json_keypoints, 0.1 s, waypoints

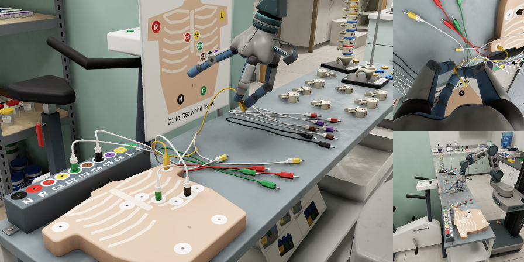R 538 -123 166, 28 14 -95, 83 47 31, 126, tips 0 -26 162, 10 0 154, 0 118 143, -10 0 155. Base. Camera 35 651 459, 58 -72 -39, -78 -63 0
{"arm": {"points": [504.4, -139.6, 280.5, 477.2, -156.9, 143.8, 597.9, -88.9, 188.9], "thumb": [0.0, -26.2, 161.7], "index": [9.7, 0.0, 153.9], "middle": [0.0, 118.4, 142.5], "ring": [-10.5, 0.0, 154.5]}, "base": [0.0, 0.0, 0.000]}

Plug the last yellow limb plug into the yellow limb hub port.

{"arm": {"points": [502.5, -108.1, 283.5, 479.9, -120.9, 146.0, 602.8, -64.9, 196.0], "thumb": [0.0, -24.9, 161.4], "index": [-0.2, 0.0, 148.4], "middle": [0.0, 118.2, 142.6], "ring": [-0.6, 0.0, 149.0]}}
